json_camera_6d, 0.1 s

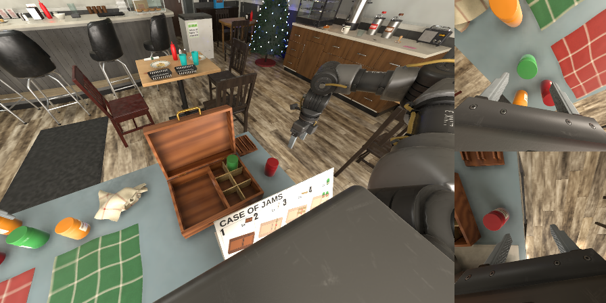R 320 -48 698, 0 66 75, 79 -46 40, 79. L -729 246 465, 0 66 75, -32 71 -63, 84. Base. Head -26 49. Camera 673, 0 -66 -75
{"right": {"position": [0.320, -0.048, 0.698], "rotation": [-0.610, -0.594, 0.524, 0.792, -0.458, 0.403], "gripper": 0.079}, "left": {"position": [-0.729, 0.246, 0.465], "rotation": [0.948, 0.240, -0.209, -0.319, 0.708, -0.630], "gripper": 0.084}, "base": [0.000, 0.000, 0.000], "head": [-0.449, 0.849]}

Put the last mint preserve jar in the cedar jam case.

{"right": {"position": [0.314, -0.049, 0.699], "rotation": [-0.617, -0.591, 0.520, 0.787, -0.463, 0.408], "gripper": 0.079}, "left": {"position": [-0.731, 0.249, 0.460], "rotation": [0.951, 0.234, -0.204, -0.310, 0.710, -0.632], "gripper": 0.084}, "base": [0.000, 0.000, -0.015], "head": [-0.448, 0.849]}
